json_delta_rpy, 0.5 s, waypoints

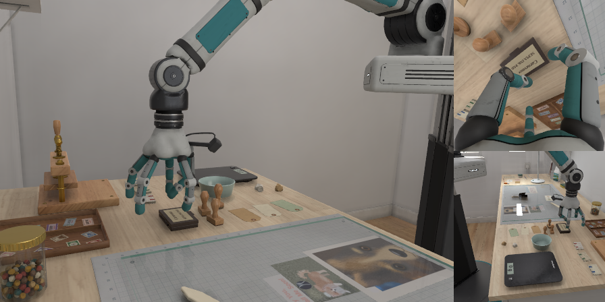R 555 432 57, 0 0 -100, 72 69 0, 103, tips 0 -5 137, 58 -19 147, 51 70 145, -51 70 145, -58 -19 147. Camera 218 1074 294, 31 -93 -18, -95 -32 3

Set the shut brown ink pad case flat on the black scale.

{"arm": {"position": {"x": -3.1, "y": -1.4, "z": -19.8}, "rotation": {"roll": 0.0, "pitch": 0.0, "yaw": 0.5}, "grip": 0.78, "thumb": {"thumb_x": 0.0, "thumb_y": 24.5, "thumb_z": -16.5}, "index": {"index_x": 0.2, "index_y": -0.3, "index_z": -0.7}, "middle": {"middle_x": 5.2, "middle_y": 7.1, "middle_z": -1.3}, "ring": {"ring_x": -5.2, "ring_y": 7.1, "ring_z": -1.3}, "little": {"little_x": -0.3, "little_y": -0.3, "little_z": -0.7}}}
